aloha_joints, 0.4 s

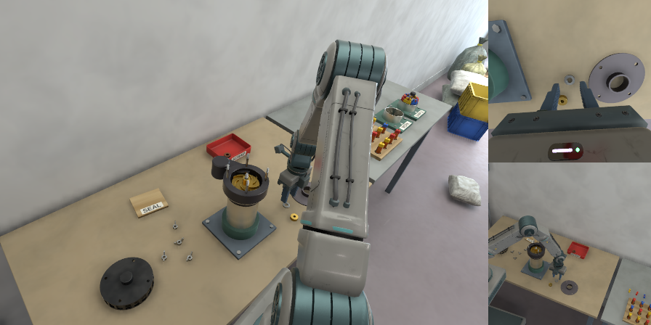R joints 59 50 2 102 -2 28 -51, 332 -432 830, 0 1 -100, -9 -100 -1, 38. Torso joints 579. Base. Camera 65 210 1529, 45 -61 -65, -75 -66 10
[1.034, 0.870, 0.030, 1.787, -0.037, 0.491, -0.891, 0.35, 0.579, 0.000, 0.000, 0.000]

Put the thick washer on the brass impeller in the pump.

[1.032, 0.893, 0.029, 1.783, -0.038, 0.468, -0.889, 0.35, 0.579, 0.000, 0.000, 0.000]
